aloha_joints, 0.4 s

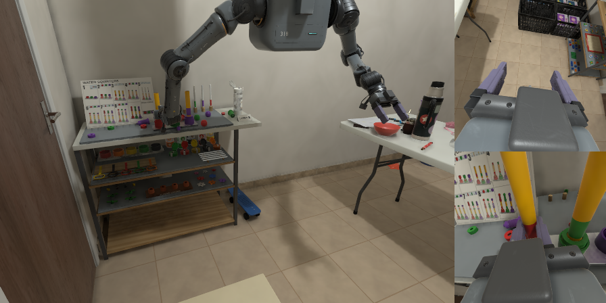R joints -3 58 -120 63 -52 2 -81, -396 -592 933, -97 -17 -16, -17 99 0, 26. L joints -47 42 -2 135 10 -38 36, 356 321 1024, 78 0 -62, 0 -100 0, 94. Torso joints 591. Base. Camera 1102 -636 1326, -87 27 -41, 30 95 0
[-0.819, 0.741, -0.039, 2.350, 0.177, -0.663, 0.623, 1.00, -0.051, 1.011, -2.091, 1.096, -0.913, 0.029, -1.416, 0.28, 0.591, 0.000, 0.000, 0.000]

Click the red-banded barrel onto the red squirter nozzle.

[-0.818, 0.741, -0.040, 2.350, 0.177, -0.663, 0.622, 1.00, -0.050, 1.013, -2.087, 1.097, -0.902, 0.025, -1.415, 0.48, 0.591, 0.000, 0.000, 0.000]
